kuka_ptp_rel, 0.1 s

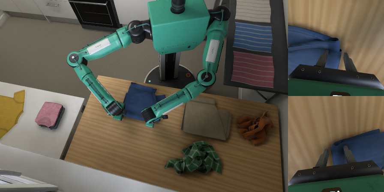R joints 72 76 -91 109 90 -81 -37, 451 -434 807, -19 8 -98, -92 35 21, 48. L joints 78 -21 -96 50 91 -89 -40, 528 -238 809, -18 8 -98, 92 -35 -20, 48. Torso joints 592. Base. Camera 919 -234 1984, -44 -3 -90, 12 99 -9

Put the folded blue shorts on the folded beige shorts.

R: PTP_REL {A1 -0.06, A2 -0.02, A3 -0.02, A4 -0.08, A5 -0.02, A6 0.07, A7 -0.06}
L: PTP_REL {A1 -0.01, A2 -0.02, A3 0.01, A4 -0.05, A5 0.00, A6 -0.01, A7 -0.03}
